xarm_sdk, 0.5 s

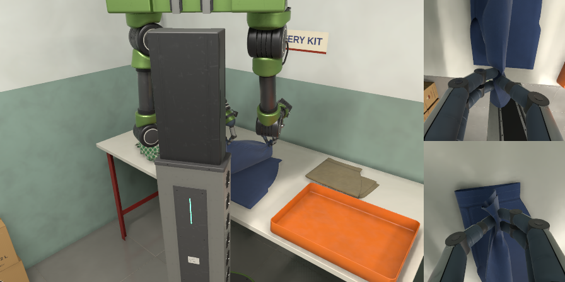R 573 -206 910, 0 0 -100, -46 -89 1, 1, tips 0 -6 146, 12 13 146, -12 13 147. L 248 -38 1053, 0 0 -100, -46 -89 0, 0, tips 0 10 144, 12 -3 146, -12 -4 147. Base. Camera -1076 -331 1704, 87 24 -43, 25 -97 -2
right.set_servo_cartesian([573.1, -205.9, 910.5, 179.7, 0.0, -27.7])
right.set_gripper_position(9)
right.move_thumb(0.0, -5.7, 145.5)
right.move_index(11.5, 12.9, 146.4)
right.move_middle(-11.5, 12.8, 146.8)
left.set_servo_cartesian([248.2, -37.5, 1053.3, 179.9, -0.1, -27.3])
left.set_gripper_position(0)
left.move_thumb(0.0, 10.2, 144.1)
left.move_index(11.5, -3.1, 146.1)
left.move_middle(-11.5, -4.4, 146.5)
base.move(0.0, 0.0, 0.0)

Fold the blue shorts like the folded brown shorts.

right.set_servo_cartesian([571.6, -210.0, 910.6, 180.0, 0.0, -27.7])
right.set_gripper_position(0)
right.move_thumb(0.0, 21.7, 128.0)
right.move_index(11.5, -8.4, 136.8)
right.move_middle(-11.5, -10.1, 136.1)
left.set_servo_cartesian([246.1, -42.1, 1054.0, 180.0, -0.1, -27.4])
left.move_thumb(0.0, -13.3, 131.1)
left.move_index(11.5, 15.5, 135.8)
left.move_middle(-11.5, 15.4, 135.6)
base.move(-0.2, -0.4, 0.0)
